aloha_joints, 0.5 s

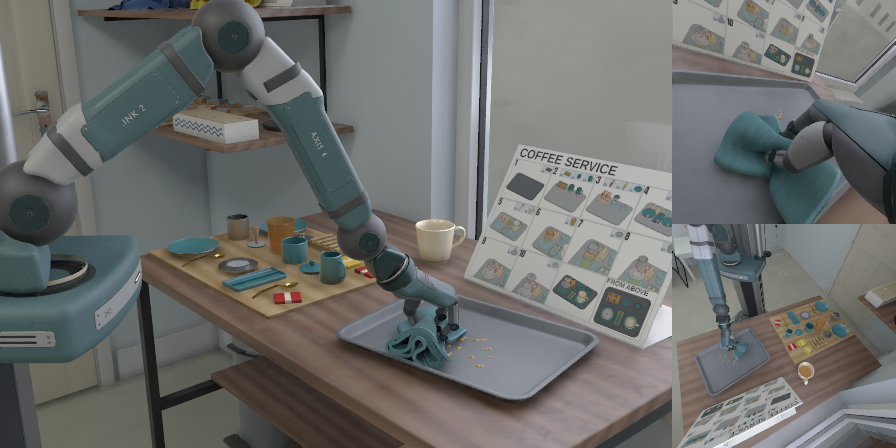R joints -20 47 108 -14 24, 603 227 29, 0 26 -97, 100 2 0, 8, tips 22 29 125, 22 52 126, 5 51 123. Torso joints 623. Base. Camera 508 -963 586, -5 96 -29, 100 4 -2
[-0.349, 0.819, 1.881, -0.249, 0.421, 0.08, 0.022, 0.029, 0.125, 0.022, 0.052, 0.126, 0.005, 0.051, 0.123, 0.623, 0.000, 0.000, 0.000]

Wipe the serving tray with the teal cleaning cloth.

[-0.440, 0.869, 1.771, -0.189, 0.418, 0.00, 0.020, 0.065, 0.109, 0.018, 0.025, 0.112, 0.005, 0.046, 0.120, 0.623, 0.000, 0.000, 0.000]
